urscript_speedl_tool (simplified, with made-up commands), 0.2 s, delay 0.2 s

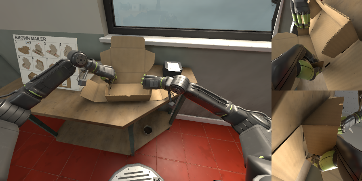R 70 381 463, -6 52 85, -100 2 -8, 2, tips 16 36 124, 19 53 125, 6 53 125, -13 51 121, -28 50 108. L -157 375 467, -8 91 41, -99 -4 -10, 0, tips 16 -39 124, 21 -50 125, 5 -51 124, -12 -52 122, -28 -52 110. Base. Head -5 44. Camera 422, 0 69 72, 100 0 0

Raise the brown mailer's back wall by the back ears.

right: speedl(in_tool([0.000, 0.000, 0.000, 0.00, 0.00, 0.00]), a=5)
right: rq_move(157)
right: set_thumb([-0.002, -0.004, 0.002])
right: set_index([0.005, -0.003, -0.001])
right: set_middle([0.000, 0.000, 0.000])
right: set_ring([0.004, 0.019, 0.005])
right: set_little([0.000, 0.023, 0.001])
left: speedl(in_tool([0.022, 0.005, 0.007, 0.02, -0.39, -0.03]), a=5)
left: rq_move(254)
left: set_thumb([0.000, 0.000, 0.000])
left: set_index([0.000, 0.000, 0.000])
left: set_middle([0.000, 0.000, 0.000])
left: set_ring([0.000, 0.000, 0.000])
left: set_little([-0.003, -0.007, 0.001])
set_base([0.000, 0.000, 0.00])
set_head([0.00, 0.00])
